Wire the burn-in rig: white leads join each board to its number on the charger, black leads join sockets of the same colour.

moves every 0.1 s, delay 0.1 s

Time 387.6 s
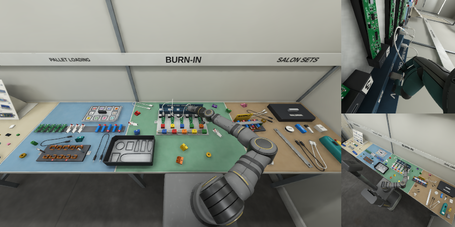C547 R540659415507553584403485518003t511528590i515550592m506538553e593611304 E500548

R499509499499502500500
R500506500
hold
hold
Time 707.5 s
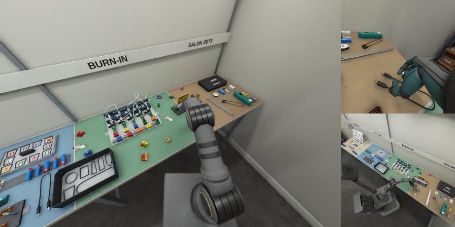C547 R562659400519584551594500465009t514524590i515555592m506536562e526577318 E500548

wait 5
R501499500
R501499499
hold
hold
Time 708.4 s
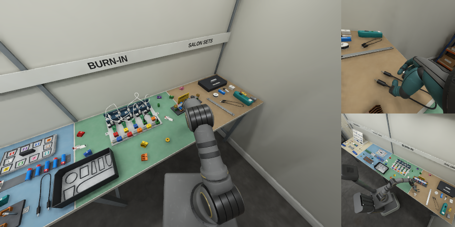C547 R562660400519584551594500465009t514524590i515555592m506536562e526577319 E500548

hold
R503506504
R505513509
R508522516
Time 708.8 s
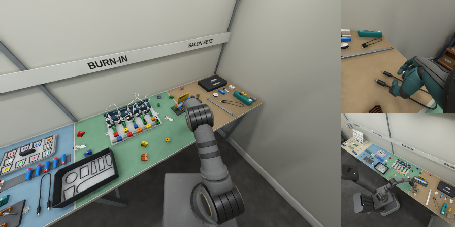C547 R563661400519584551594500465009t514524590i515555592m506536562e526577319 E500548

R508526519
R507527517
R506524512
R504518507
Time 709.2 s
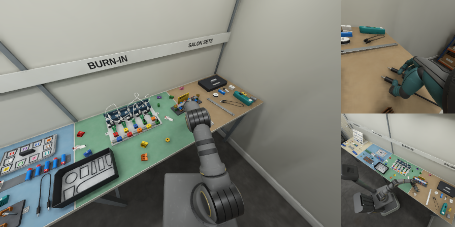C547 R565670406519584551594500465009t514524590i515555592m506536562e528587324 E500548

R503513504
R501507502
hold
R501501500
